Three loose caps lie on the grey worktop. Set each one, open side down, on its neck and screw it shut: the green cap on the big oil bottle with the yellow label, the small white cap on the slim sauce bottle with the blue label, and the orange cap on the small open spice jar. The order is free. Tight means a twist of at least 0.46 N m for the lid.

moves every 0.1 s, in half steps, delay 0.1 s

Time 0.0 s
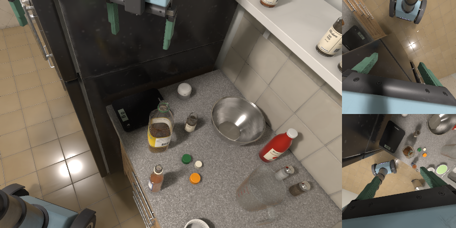C555 R493584356501600501596500472110e426546328 L396608393500600500404500528110e325571382

hold
Le498486491
Le496468481
Le497456470
Le500454465
Le502456464
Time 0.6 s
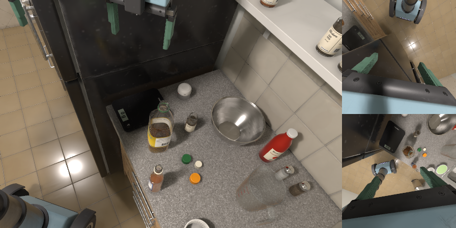C555 R493584356501600501596499472110e426546328 L396608393499600500404500528110e324565378

Le505458462
Le509460459
Le512464458
Le516466457
R502504499500498500460 L503502497500498500500e520474459
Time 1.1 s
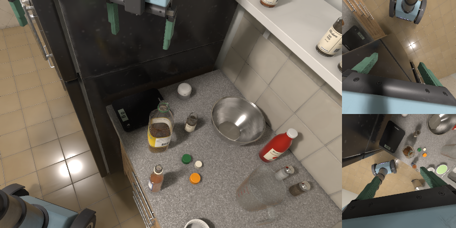C555 R493584356501600501596500472110e426546328 L396608393500600499404500528110e326554368

R513522495500488500460 L510516484491486502500e523492479
R529542488500478502460 L520532466481472504500e524514503
R545564484500466502464 L530548450469458503500e520532527
R554580480500458500500 L537558437463448502500e517538533
R557584476500456500500 L542560434459444499500e510532529
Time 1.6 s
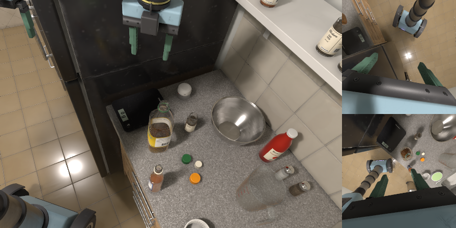C555 R500595353500600500600500492056e430546328 L401616384500598482400500504110e332555365

R557582474500456500500 L542560432461444493500e500526527
R557582476500454500500 L544560432460444489500e489522528
R556584478500454500500 L547558437460446485500
R559582477500456498500 L548556441463444481500
R557584476502456499500 L549558439467444476500
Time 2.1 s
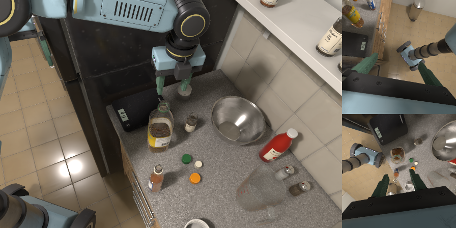C555 R516618347499600500594501534056e445550326 L413633366525585453412500453110e331562373

R557582474502456499500e568528481 L551556440467444472500
R557582476500456500500e570534479 L552554444470444468500
R554584478500458500500e568540483 L551556448475444465500
R552588479500460498500e563544486 L551558450479446464500
R545590482500464498500e558548491 L554562453483448465500
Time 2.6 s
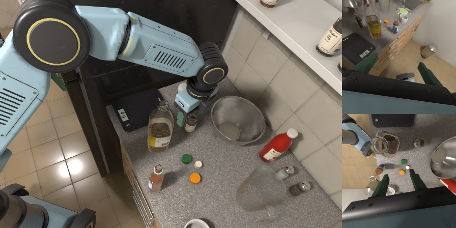C555 R531641340499600500573501569056e463559322 L427648350569559458448500415110e326575384

R539594484500470498500e549556503 L559566456487454468500e528678539
R529598488500478498500e538560515 L562572463492462473500e538684515
R523600491500484498500e529568527 L564576472497472479500e546664488
R513602495500490500500e521572534 L569576477499482485500
R507600496500494500500e517572533 L570576483500490492500
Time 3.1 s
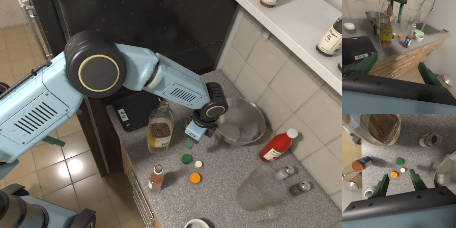C555 R540668337500600500555500584056e475575324 L443668340591537482481499402110e335617390

R502594499e512568527 L571578488
R500582500e506566526 L570580490
R500566500e501556523 L564574490
R500546500e500542516 L557564493
R500524500e498522508 L545552494
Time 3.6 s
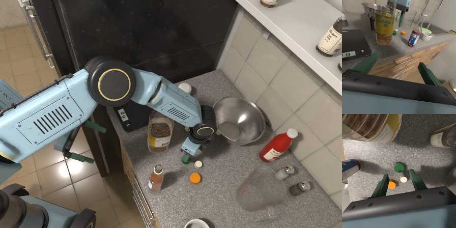C555 R541690337500600500553500585056e478593331 L461688336592535484484499401110e348640377

Re497506503 L532538495
L517518498
hold
L500502502
hold
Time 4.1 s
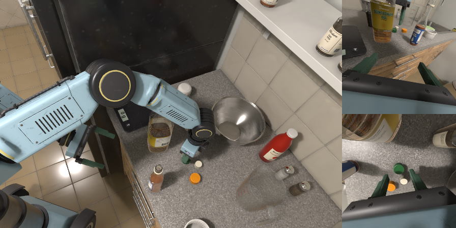C555 R541692337500600500553500585056e478596332 L467695335593535485484500401110e352647368

hold
R500504500
R500526500e498526508
R500548500e494548515
R500550500e494552515
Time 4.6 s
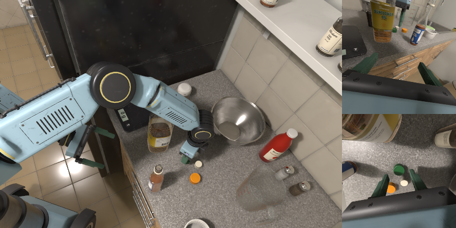C555 R540695336500600500553500585056e478598333 L467695336593535485484500401110e352648369

R500540500e493542511
R500528500e497530505
R500518500e497520503
Re495512505
hold
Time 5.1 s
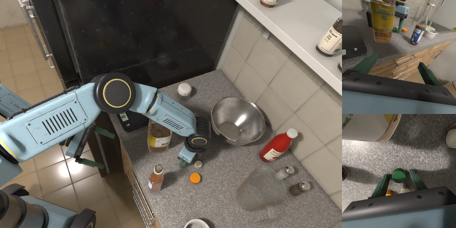C555 R540704336500600500553500585056e478609336 L467695336593535485484500401110e352648369

hold
hold
R500500498500500500460
R500500498500500500460
R500500500500500500460
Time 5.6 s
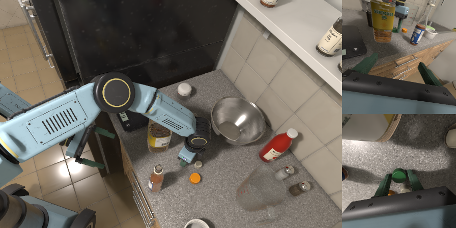C555 R541704336500600500553500585039e477610336 L467695336593535485484500401110e352648369

R500500500500500500490
R500500500500500500490
R500500500500500500490
hold
hold
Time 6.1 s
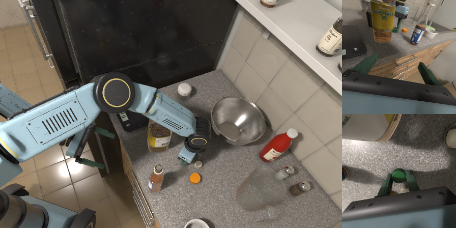C555 R540704336500600500553500585035e477610336 L467695336593535485484500401110e352648369

hold
hold
R500498500e500494500 L500496500e499498498
R500488500e500486500 L500486500e499490498
R500474500e500472500 L500474500e500476500
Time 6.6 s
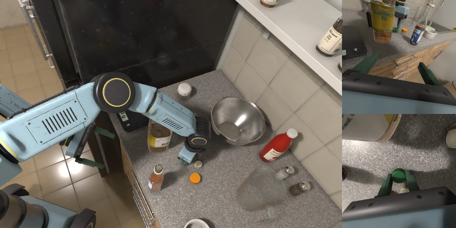C555 R540703336500600500553500585035e477609336 L467694336592535485484500401110e352647369

R500462500e498462501 L500462500e501462502
R500450500e498452501 L500450500e503450505
R500450500e498452501 L500450498e501452502
R500458500e500458502 L500458500e500458500
R500460500e500458502 L500458500e500458500
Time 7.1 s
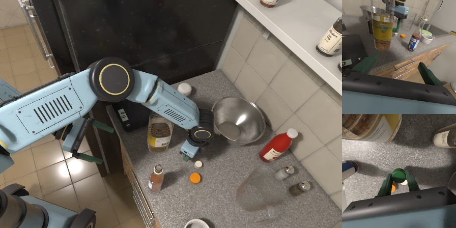C555 R541691336500600500553500585035e477599336 L467683335592535485484500401110e352637369

R500458500e500456500 L500458500e500458500
R500458500e500458500 L500460500e500458500
R500462500e500460500 L500462500e500460500
R500460500e500460502 L500460500e500460500
R500460500e500458502 L500458500e500460500
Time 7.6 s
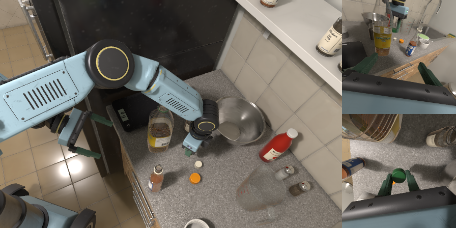C555 R540680337500600500553500585035e477588336 L467672336592535485484500401110e352625369

R500460500e500458500 L500460500e500460500
R500462500e500460500 L500462500e500462500
R500466500e500464500 L500466500e499466498
R500476500e500474500 L500476500e497476493
Le497490495
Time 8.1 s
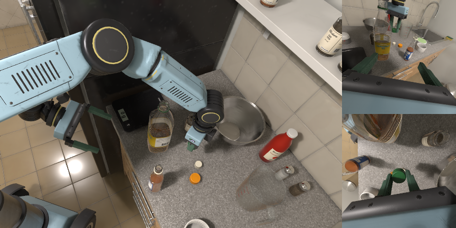C555 R540670337500600500553500585035e477577336 L467661335593535485484500401110e352615369

hold
hold
hold
R500498500
R500494500
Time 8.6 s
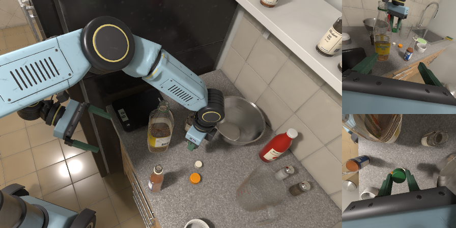C555 R540670337500600500553500585035e477576336 L467661336592535485484500401110e352614368

R500474500500496500500
R500450500500486500500
R500424500500458500500
R500408502500426500500
R498408501500406500500
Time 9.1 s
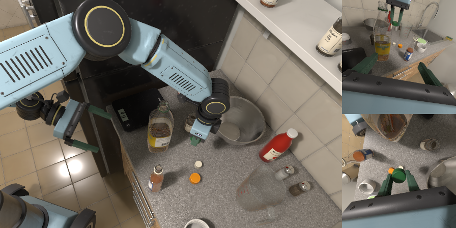C555 R541657336500600500533500595035e476568337 L467661336593535485484500401110e352614368

R498418500500398500500
R498430501500394502500e495436476
R493436504500394502500e494438474
R486446507500394500500e491442477
R479454510500392500500
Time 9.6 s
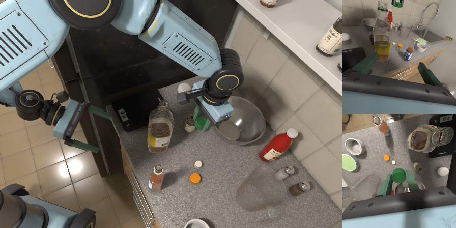C555 R539637337500600500440500580035e474549332 L467661335592535485484500401110e352614368

R470462516500392500500
R465470519500394500500
R456480523500394502500
R449488527500394502500
R444494530500394500500e468468505
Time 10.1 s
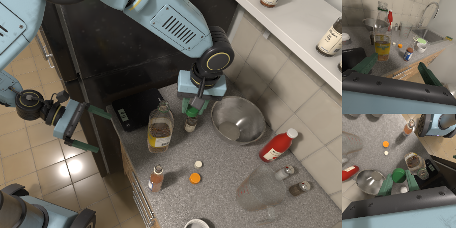C555 R530629342500600500400500492035e469535327 L467661335593535485484500401110e352614368

R439498531500396500500e458478523
R442504530500404502500e456488529
R449508527500414502500e463494526
R461514520500432502500e475498521
R475516513500454500500e488500509 L500500502500500498500
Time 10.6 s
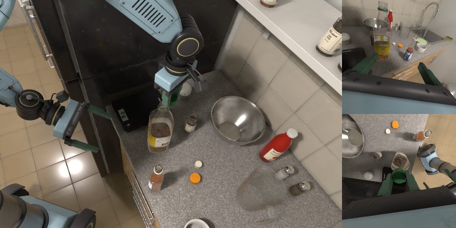C555 R515629350500600500443500418035e459529332 L467661336593535485484500401110e352614368

R488510506500476500500
R495502503
hold
hold
hold
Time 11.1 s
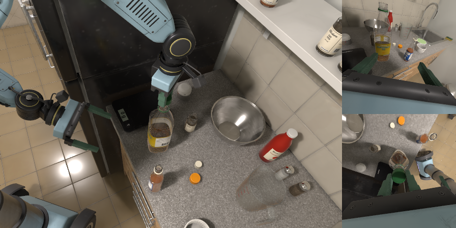C555 R512631351500600500457500410035e457529333 L467661336593534485484500401110e352615368

R500508502
R497516503
R500520502
R500518500
R500514500
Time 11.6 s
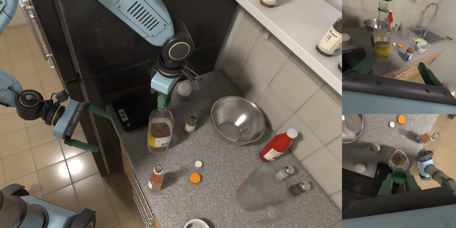C555 R512634351500600500457500410035e458531334 L467661336593534485484500401110e352615368

R500512500
R500510502
R500510500
hold
hold
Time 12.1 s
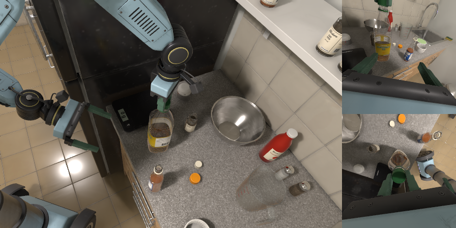C555 R512637351500600500457500410035e459533334 L467661336593534485484500401110e352615368

hold
R500502500
R500510500
R500516500
R500516500
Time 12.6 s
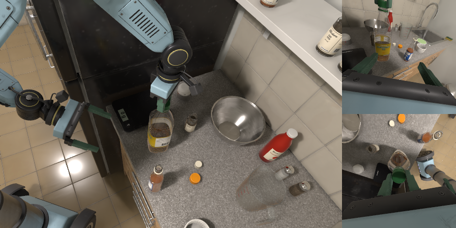C555 R512638352501600500457500410035e460533334 L467661336593534485484500401110e352615368

R498516500500520500500
R500514500500558502500
R500512500500586502500 L503502503
R500510502500596500500
R500508500500596500500
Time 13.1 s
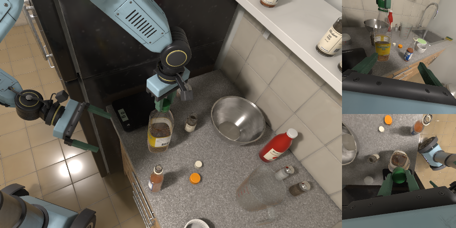C555 R512638351501600500421501438035e458535337 L467661336593534485484500401110e352615368

R500508500500596502500
R500508502500596500500
R498508501500596500500
R500508500500596500500
R500508500500596500500
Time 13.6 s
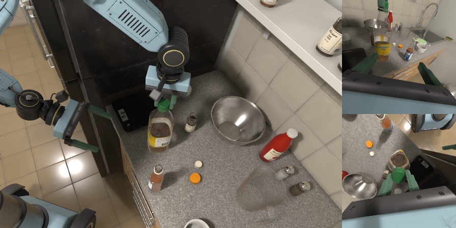C555 R512639351501600500403501523035e452541345 L467661336593534485484500401110e352615368

R500508502500596500500
R500508502500596500500
R500508500500596500500
R500508500500594500500
R500508502500568500500
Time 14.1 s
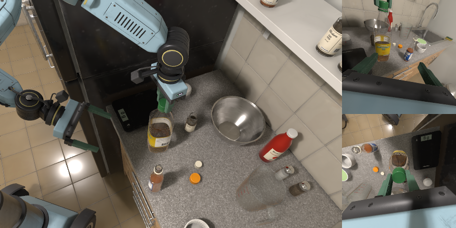C555 R512639351501600500456500590035e447547351 L467661336593534485484500401110e352615368

R500508502500530500500
hold
hold
R502502500
Re511480486
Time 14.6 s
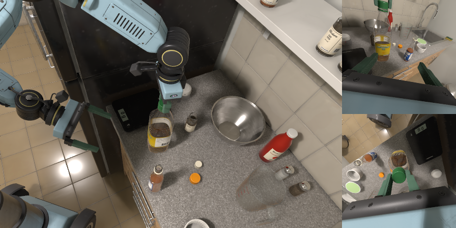C555 R512639351500600500476500597035e446550352 L467661336593534485484500401110e352615368

Re522464474
Re523462470
R498496500e519464472
R494484499500502500500e503468480
R482472490500506500500
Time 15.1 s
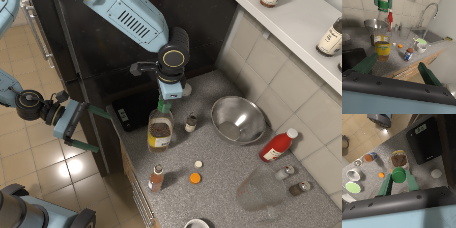C555 R512638351500600500477500597035e451542346 L467661336593534485484500401110e352615368

R453474471500516500500
R429482453500524500500
R420488447500526502500
R424488447500526502500
R423490451500526502500
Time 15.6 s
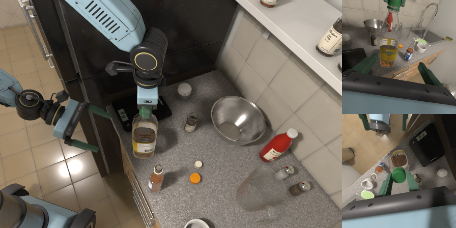C555 R497634341500600501495499600035e441532344 L467661336593534485484500401110e352615368

R419492459500522502500
R413494478500514502500
R411494496498508500500
R416496507e431484494
R427496512e450480484
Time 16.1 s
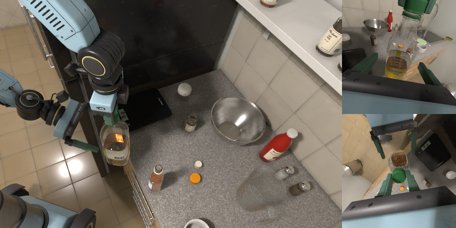C555 R474633335501600500510500600035e425524342 L467661336593534485484500401110e352615368

R444496510e462486487
R460498505e467494492
R479498503e482500498 L500500500
Re494502499
hold
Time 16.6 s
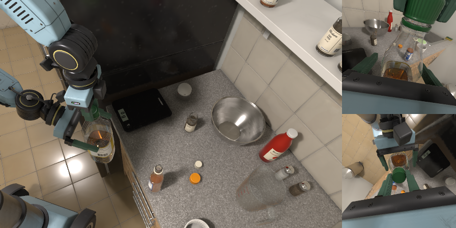C555 R463633337500600500510500600035e415521340 L467661336593534485484500401110e352615368

hold
L500500500500500500460
L500500500500500500460
L500500500498500500460
L500500500500500500460
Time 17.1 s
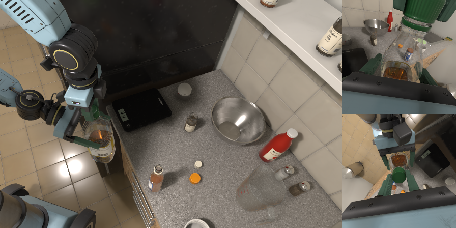C555 R463633337500600500510500600035e415521340 L467661336593534485483500401083e352615368

L500500502500500500490
L498500501500500500490
L498500501500500500490
L500498502500500500490
hold
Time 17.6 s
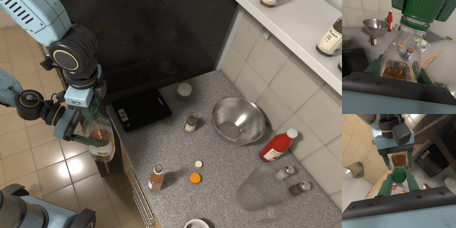C555 R463633337500600500510500600035e415521340 L467661336593534484483500401076e352615368

hold
hold
hold
R499498498498546500500
R499498498498590501500
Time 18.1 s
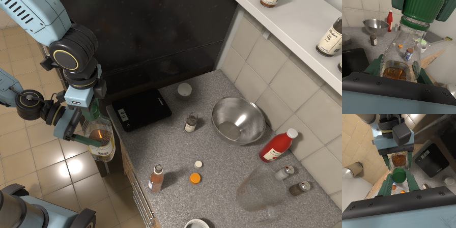C555 R463633337500600501514499599035e415521340 L467661336593534484483500401076e352615368

R498498500498608501500e479526522
R498500500498610500500e492512508
R500500498498610500500e500502500
R500498498498608500500e500506500 L500500500
R500498498498608500500e502502499
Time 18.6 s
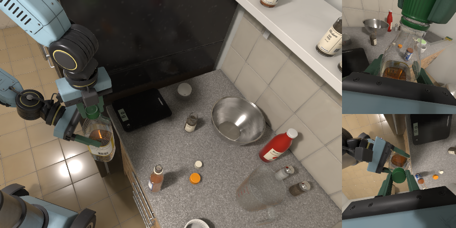C555 R463633337500600501591500541035e411525343 L467661336593534484483500401076e352615368

R498498500498610500500e495506503
R498498500498610500500e498504501
R499498498498604500500e497506503
R500498498498584501500e504500499
R500498498500562502500e505498497
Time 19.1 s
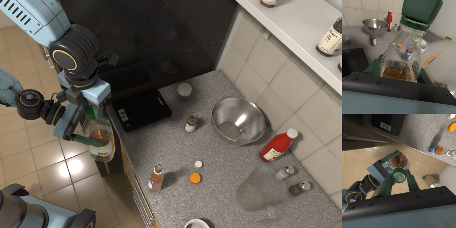C555 R463633337500600500585500448035e411526344 L467661335593534483482500402076e352614368

R500498500500536500500
hold
hold
hold
R500498498 L500500502500494500534
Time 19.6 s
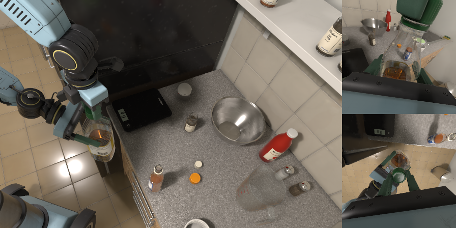C555 R463633337500600501574500433035e411525343 L467661336592534482481500402076e352614369

hold
L500500500
hold
hold
R500496500
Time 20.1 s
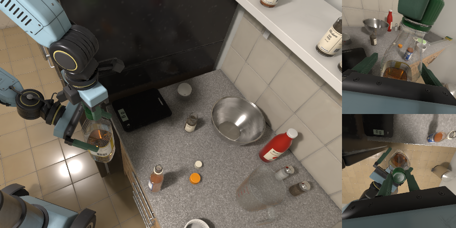C555 R463634337500600500572500431035e411526344 L467661336593534484483500401110e352614369

R504496499
R521496497
R543498491498500500500
R567498487e563502502
R583498486
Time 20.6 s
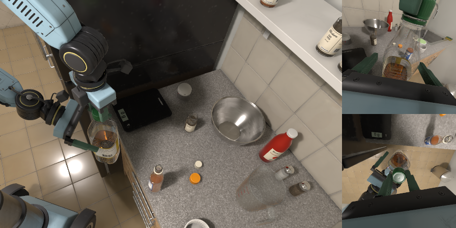C555 R469633335500600500572500431035e415526344 L467661336593534484483500401110e352614369

R589496498500494498500
R585498514500488498500
R573496539500478498500
R565496558500470498500
R560498567502468500500e537526507
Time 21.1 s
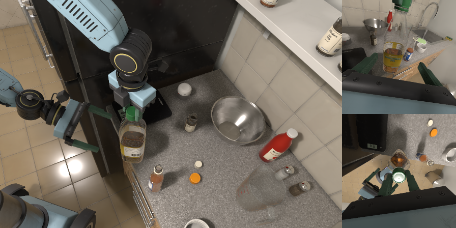C555 R491633340500600499580500440035e433531346 L467661336593534484483500401110e352614368

R560498567502468500500e542528506
R555500562500470500500e537530507
R547502554500476498500e534530506
R527516533500486498500e525526506
R509526512
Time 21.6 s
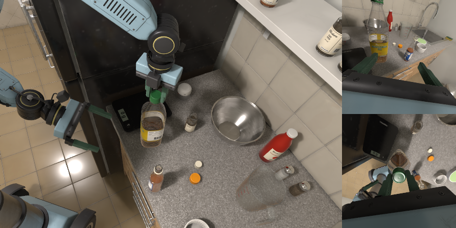C555 R506635356500600499593500463035e443539348 L467661336593534484483500401110e352614368

R500522500500498500500
R498512500
R500502500
hold
hold
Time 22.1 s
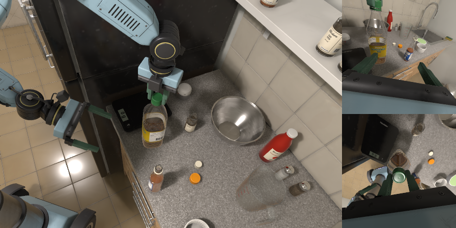C555 R507639357500600499594500465035e445543349 L467661336593534484483500401110e352614368

R500502500500500500521 L500500500500500500464
hold
hold
hold
hold
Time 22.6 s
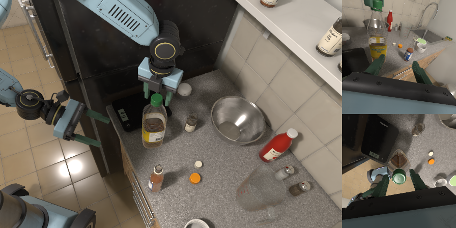C555 R507639357500600499594500465056e445543349 L467661336593534484483500401074e352614368

hold
R500488498
R500466498
R509442496501500502500 L500498500498498500500
R524424487501498502500
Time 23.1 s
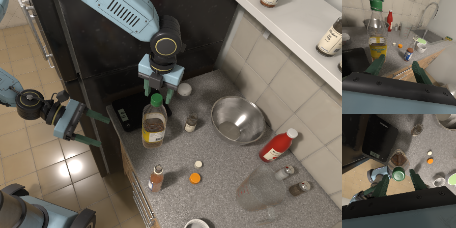C555 R507634356500600499594500465056e444541349 L467661336593534484483500401074e352614368

R545428474500496500500 L500500498500500500500
R566446462500494500500e545484467
R582468455500494500500e564496462
R587486452500492500500
R587496452500492500500
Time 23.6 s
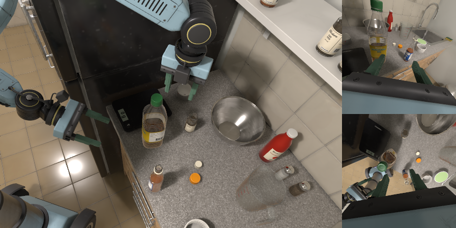C555 R523620347499600500595501469056e453536341 L467661336593534485484500401074e352615368

R587504450500492500500
R585516452500492498500
R580534455500494498500
R568554462500494498500e567554460
R552574471
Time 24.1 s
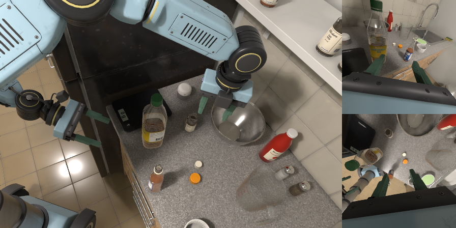C555 R545625334499600500597501476056e473546331 L467661336593534485484500401074e352614368

R533588481502498499500
R516596491
R507598497
R500598500
R500594500e508578508
